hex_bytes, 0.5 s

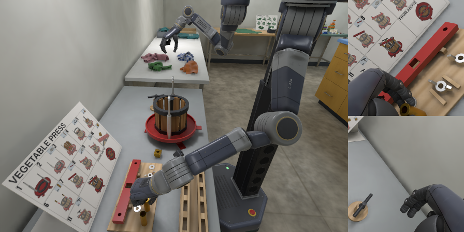R -22 303 1196, 0 100 0, -95 0 -31, 46, tips 15 16 124, 24 77 125, 7 77 125, -10 40 66, -22 39 60. L -87 602 378, 0 100 0, 95 0 -32, 12, tips 15 -32 124, 24 -58 125, 6 -61 125, -10 -40 63, -21 -39 57. Base. Camera 666, 1 55 83, 100 -1 0

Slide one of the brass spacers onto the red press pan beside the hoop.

8008008008008008008598008008008008008008008008008008008008008008009107AB637800800800FFF8017E57F87F68107FF8048127FD8027F47D17F87F67D6800800800
